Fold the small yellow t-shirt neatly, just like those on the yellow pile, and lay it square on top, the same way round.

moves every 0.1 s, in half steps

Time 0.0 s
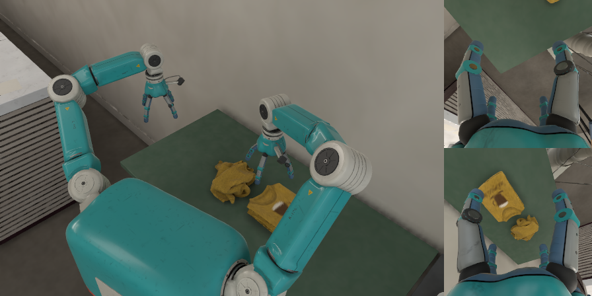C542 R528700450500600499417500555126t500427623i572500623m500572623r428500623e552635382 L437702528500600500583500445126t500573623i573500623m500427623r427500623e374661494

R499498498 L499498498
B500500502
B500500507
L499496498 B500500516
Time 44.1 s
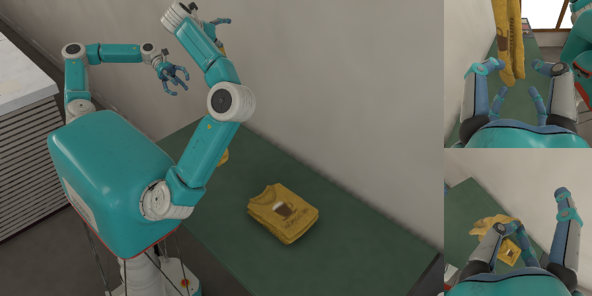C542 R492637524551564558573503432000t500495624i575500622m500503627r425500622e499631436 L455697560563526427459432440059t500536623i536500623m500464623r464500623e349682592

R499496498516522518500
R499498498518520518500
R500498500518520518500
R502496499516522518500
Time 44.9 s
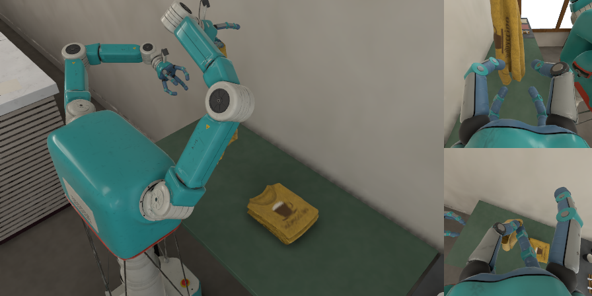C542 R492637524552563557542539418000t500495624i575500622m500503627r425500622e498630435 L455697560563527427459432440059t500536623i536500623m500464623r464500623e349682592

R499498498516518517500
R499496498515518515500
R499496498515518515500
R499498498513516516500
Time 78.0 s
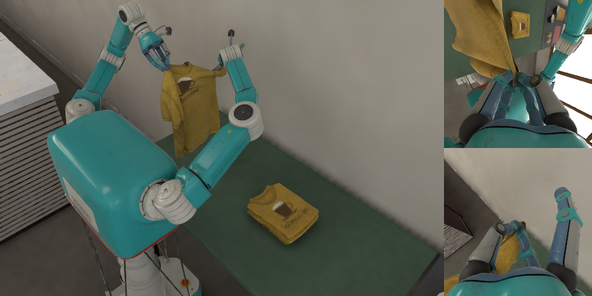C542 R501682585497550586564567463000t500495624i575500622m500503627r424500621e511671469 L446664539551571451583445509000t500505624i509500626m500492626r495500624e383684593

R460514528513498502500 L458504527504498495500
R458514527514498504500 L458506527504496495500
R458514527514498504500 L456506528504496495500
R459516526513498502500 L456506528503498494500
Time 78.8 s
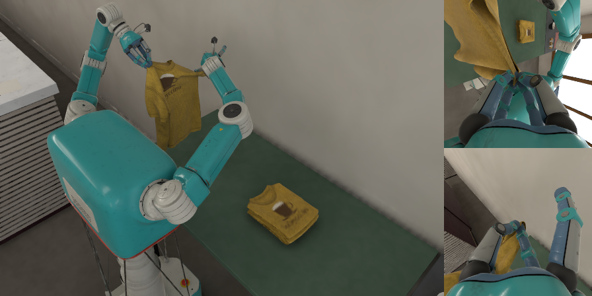C542 R482690598491533594560577479000t500495624i575500622m500503627r424500621e503677477 L427668552559569458578438508000t500505624i509500626m500492626r495500624e362692595

R467514524511498503500e479520520 L465504523504498495500
R471510522510498502500 L467502519503498496500
R474508516508498503500 L472502515504498498500
R478506514507498501500 L475502513504498498500
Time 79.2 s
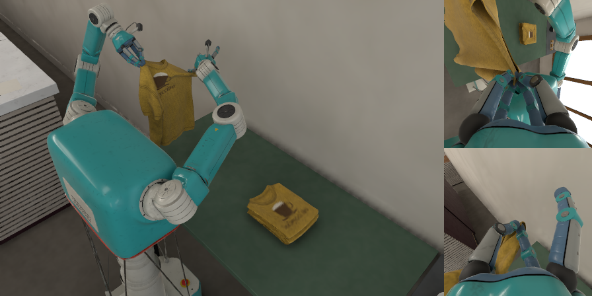C542 R476692602489527596559579484000t500495624i575500622m500503627r424500621e499680481 L421670556562568460576436508000t500505624i509500626m500492626r495500624e355695595

R481506512507500501500 L479500511503498496500
R485504510507500501500 L482500509
R490502507 L488498504
R497500504 L492496502
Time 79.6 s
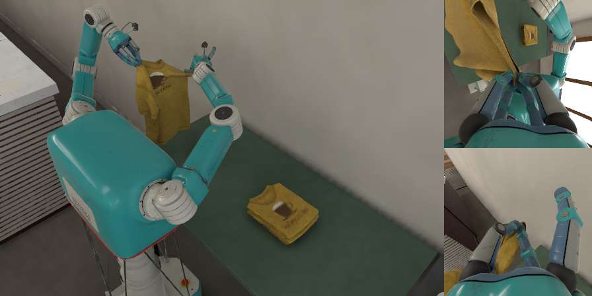C542 R471694605488523597557581488000t500495624i575500622m500503627r424500621e497684483 L418671559563568462575435508000t500505624i509500626m500492626r495500624e353697594

hold
hold
hold
hold
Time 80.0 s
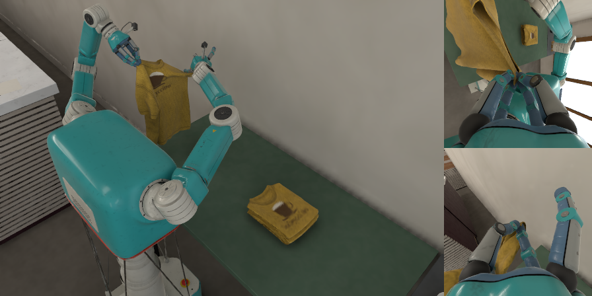C542 R471694605488523597557581488000t500495624i575500622m500503627r424500621e497684483 L417671559563568462575435508000t500505624i509500626m500492626r495500624e352698594

hold
hold
hold
hold
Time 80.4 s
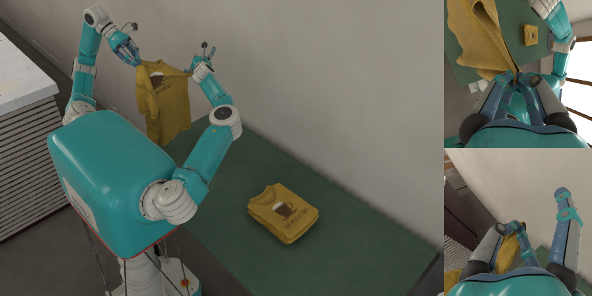C542 R471694605488523597557581488000t500495624i575500622m500503627r424500621e497684483 L417671559563568462575435508000t500505624i509500626m500492626r495500624e352698594

hold
hold
hold
hold
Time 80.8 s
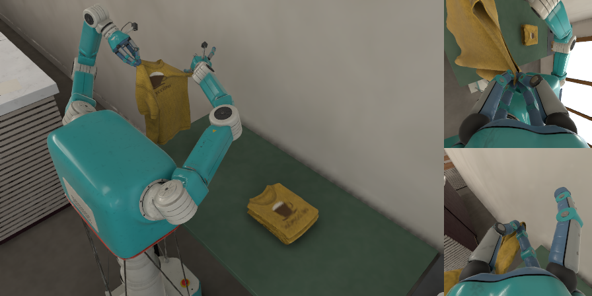C542 R471694605488523597557581488000t500495624i575500622m500503627r424500621e497684483 L417671559563568462575435508000t500505624i509500626m500492626r495500624e352698594

hold
hold
hold
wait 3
R500494500502500499500 L498496496502500499500
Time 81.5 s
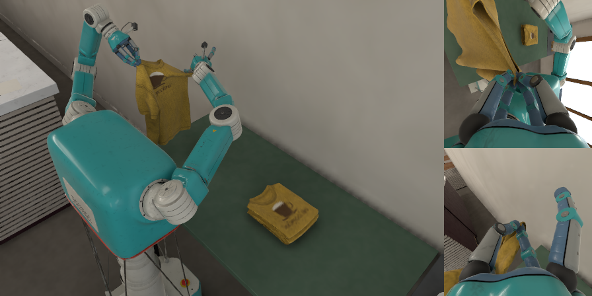C542 R471694605488523597557581488000t500495624i575500622m500503627r424500621e497684483 L417671559563568462575435508000t500505624i509500626m500492626r495500624e352698594

R500488500504500498500
R502482499505500497500 L497494495501498497500
R501474497506500499500 L496494493503498496500
R501466497507500501500 L495494491504498495500
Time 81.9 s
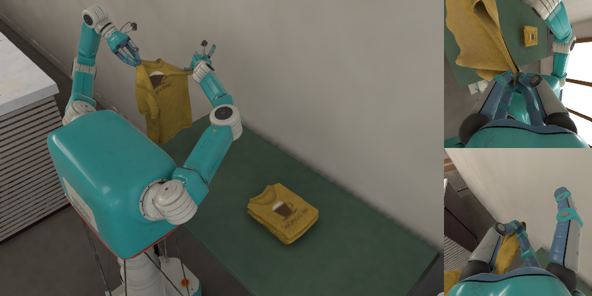C542 R471691605488520597557581490000t500495624i575500622m500503627r424500621e497683483 L417670559564568463574434508000t500505624i509500626m500492626r495500624e352698594

R503460496507500501500 L495494491504498495500
R503456496510500502500 L495494491503498494500
R500452496512498501500 L495494491503498494500
R500450496512498501500 L494494489504498495500
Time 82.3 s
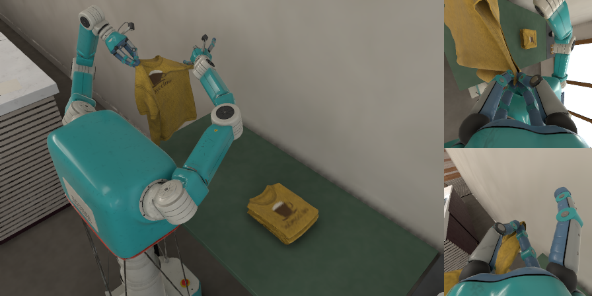C542 R472682604487514598556583496000t500495624i575500622m500503627r424500621e498682482 L416670557567566466572430507000t500505624i509500626m500492626r495500624e351698594

R500448496512500501500 L494494489504496495500
R500450496510500502500 L494494489503496494500
R498450496510498502500 L493496490503498494500
R498454496510498502500 L494496492504498495500
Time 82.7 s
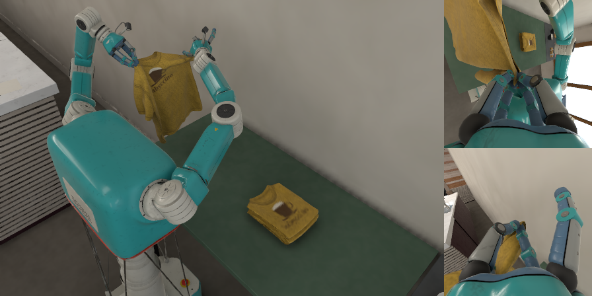C542 R472672604486506599555583502000t500495624i575500622m500503627r425500621e498679482 L415669555571564470569427506000t500505624i509500626m500493626r495500624e350698594

R500460496510500502500 L496494493504498495500
R500464496507500501500 L496494493503498496500
R499472498505500502500 L496496493503498496500
R499480498504500500500
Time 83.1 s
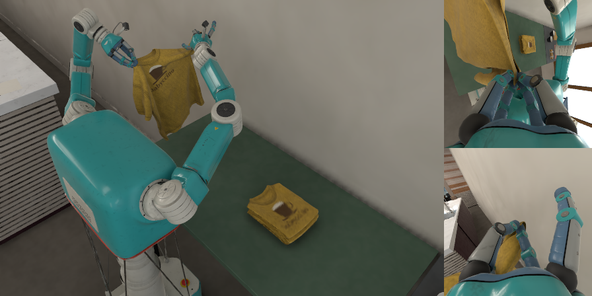C542 R472664603486501599554584507000t500495624i575500622m500503627r425500621e497678481 L415669554573563473566425506000t500505624i509500626m500493626r495500624e349697594

R499488498504500500500 L498496496e490498498
R499490498 Le493500499
hold
hold
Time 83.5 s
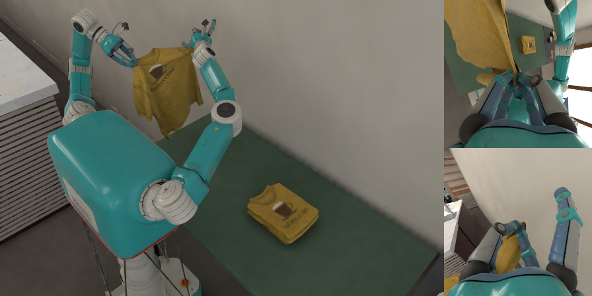C542 R472663603486499599554584508000t500495624i575500622m500503627r425500621e497678482 L415669554573563473566425506000t500505624i509500626m500493626r495500624e348697593

hold
hold
hold
hold
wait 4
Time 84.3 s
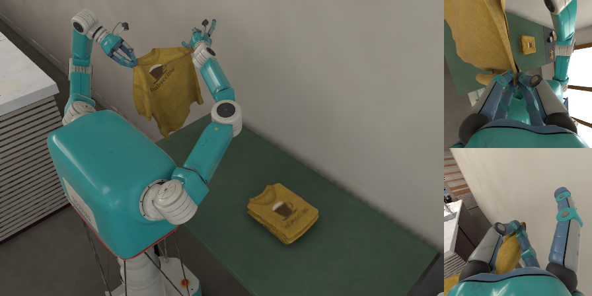C542 R472663603486499599554584508000t500495624i575500622m500503627r425500621e497678482 L415669554573563473566425506000t500505624i509500626m500493626r495500624e348697593

hold
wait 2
R499500498
R500504500499500498500e499492498 L496498497
R500508500497500499500e499492498 L497500499
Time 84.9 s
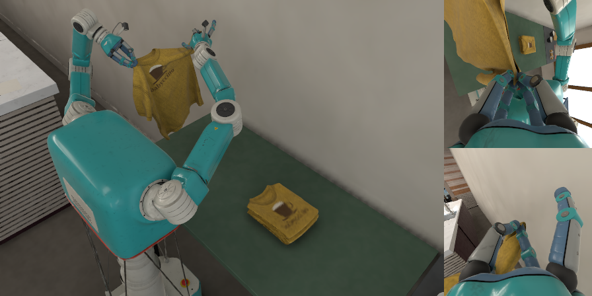C542 R472664603486500599554584508000t500495624i575500622m500503627r425500621e497678481 L415669554573563473566425506000t500505624i509500626m500493626r495500624e348697593

R499512498497500499500 L499500498
R500520500496500500500 L499500498498502501500
R500522500496500500500 L499502498497502504500
R498524501495500498500
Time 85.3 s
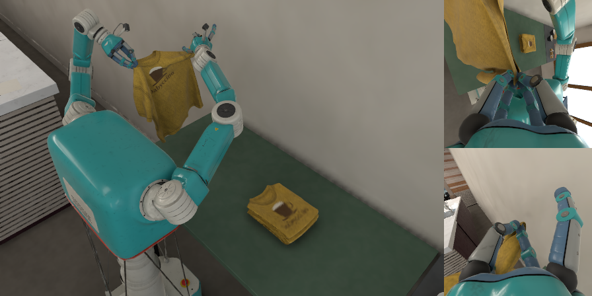C542 R472668603486503599554584505000t500495624i575500622m500503627r425500621e498679481 L415670554572563471567426506000t500505624i509500626m500493626r495500624e349698594

R497524499 L497500499499502503500
R497518499496500497500 L498500496
R500516500 L499500498498500501500
R500510500497500499500 L497500499498500501500
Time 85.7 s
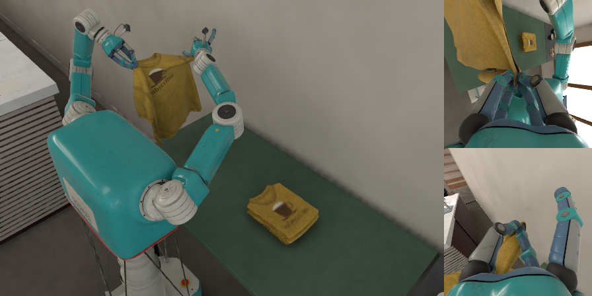C542 R472673603486506599555583503000t500495624i575500622m500503627r425500621e498680481 L415670554571564470568427506000t500505624i509500626m500493626r495500624e349698594

R500508500
hold
hold
hold
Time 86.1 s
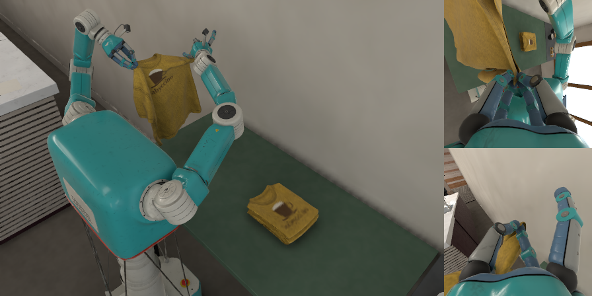C542 R472675603486507599555584502000t500495624i575500622m500503627r425500621e498681481 L415670554570564470569428506000t500505624i509500626m500493626r495500624e349698594

hold
hold
hold
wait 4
R498504496499502498500 L497502495
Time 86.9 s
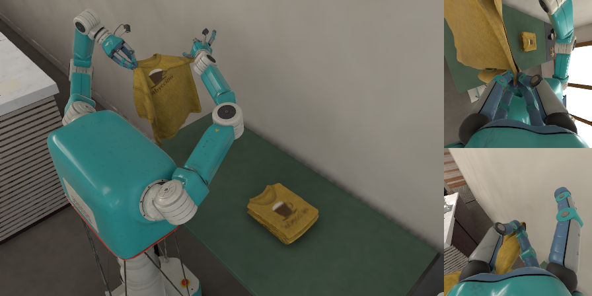C542 R472675603486507599555584502000t500495624i575500622m500503627r425500621e498681481 L415670554570564470569428506000t500505624i509500626m500493626r495500624e349698594

R498510492497502499500 L497508490
R497514490497500499500 L498512488501500502500
R498516488495500498500 L498512488
R497522486494500497500 L498516488499502503500
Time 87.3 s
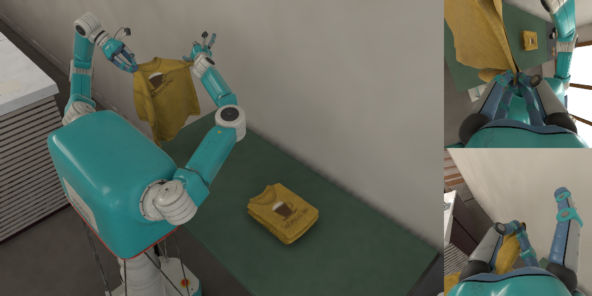C542 R472678601487510599556583499000t500495624i575500622m500503627r424500621e501682481 L415673552570565470569428506000t500505624i509500626m500493626r495500624e349700594

R499528485494500497500 L499520485500502504500
R501530484493500499500 L501522484
R505532484490500498500 L504522482502500504500
R506536486491502496500 L508524485500500504500
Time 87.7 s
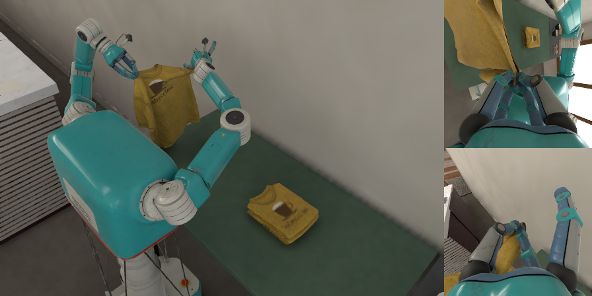C542 R472685598487517598557582493000t500495624i575500622m500503627r424500621e504684479 L415679549568567470572430505000t500505624i509500626m500492626r495500624e349702594

R511538487491502496500 L513524486500500504500
R518542486492502497500e516506492 L518526486501502506500
R521544484492502497500e519506488 L523526483501502506500
R523546483491502496500e519512488 L526526482501502506500
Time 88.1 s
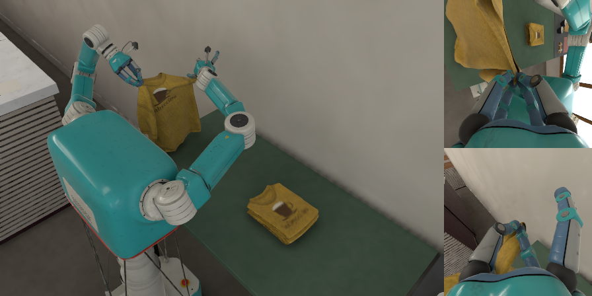C542 R475694596489522597558581488000t500495624i575500622m500503627r424500621e508686476 L419684547565570469574433505000t500505624i509500626m500492626r495500624e351703594

R526548482490502494500 L530526480501502506500
R529552478488502495500 L535528477499500507500
R534552478489502497500 L541528474500500509500
R535556477488502495500 L541530471500502509500
